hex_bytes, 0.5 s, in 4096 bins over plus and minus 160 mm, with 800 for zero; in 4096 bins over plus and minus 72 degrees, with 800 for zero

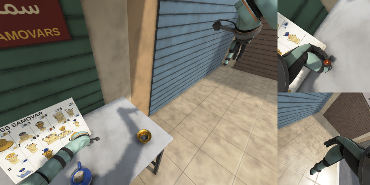R 385 167 451, 0 100 0, 81 0 59, 81, tips 13 -10 103, 18 89 104, 3 90 105. L -339 726 408, 1 100 0, 51 0 -86, 26, tips 13 -20 104, 20 -59 105, 5 -58 105. Base. Camera 743, 0 60 80, 100 -1 0

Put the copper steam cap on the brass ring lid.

800800800800800800000800800800800800800800800800800800800800800800DA17FF7BD80180083880D800862801800800800
